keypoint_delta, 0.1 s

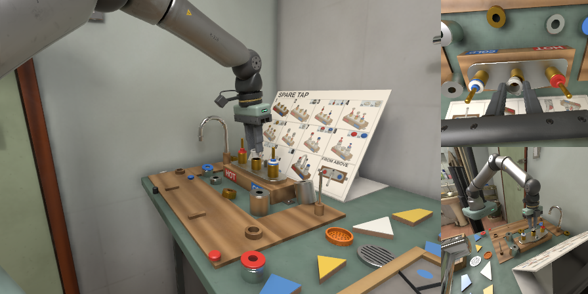R 92 165 688, 10 99 5, -49 0 87, 26. Base. Camera 285, -1 23 97, 100 4 0

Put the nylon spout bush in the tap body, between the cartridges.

R503504505496500511505500495 B500500500
